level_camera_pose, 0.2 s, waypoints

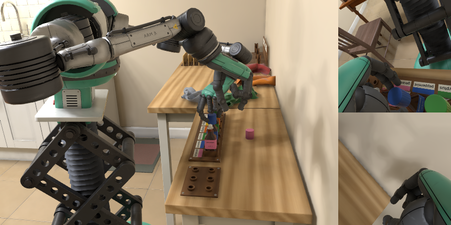R 133 271 737, 0 100 1, 100 0 10, 11, tips 15 29 124, 15 65 126, 6 44 74, -10 40 66, -21 39 60. L 115 410 1025, 0 100 1, 89 0 46, 37, tips 15 -21 124, 24 -73 125, 6 -73 125, -10 -41 65, -21 -39 59. Camera 524, -2 35 93, 100 7 0
R533568434500600501600500510011t500500500i500500500m500500500r500500500l500500500 L529602506500600501589500546037t500500500i500500500m500500500r500500500l500500500

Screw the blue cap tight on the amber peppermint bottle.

R533568434500600501600500510010i499500499 L529602506499600501567500574037r500501501
